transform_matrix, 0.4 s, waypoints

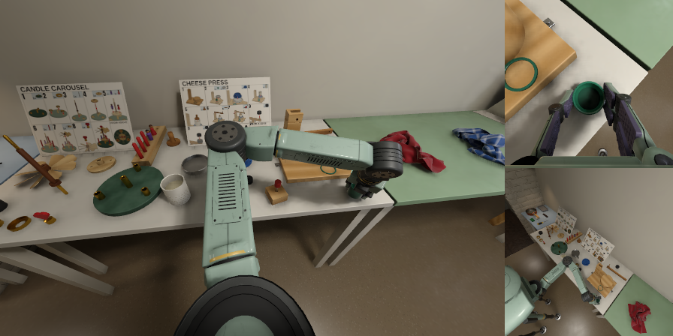R 584 -420 35, 35 -35 -87, -71 -71 0, 47. Base. Head -6 43. Camera 238 -8 499, 72 -7 -69, -10 -99 0
matrix: 0.612 -0.708 0.353 0.584 -0.614 -0.707 -0.353 -0.420 0.499 -0.001 -0.867 0.035; gripper: 0.047
base: 0.000 0.000 0.000
head: -0.101 0.757

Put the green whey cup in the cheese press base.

matrix: 0.642 -0.671 0.371 0.599 -0.581 -0.742 -0.335 -0.412 0.500 -0.001 -0.866 0.084; gripper: 0.038
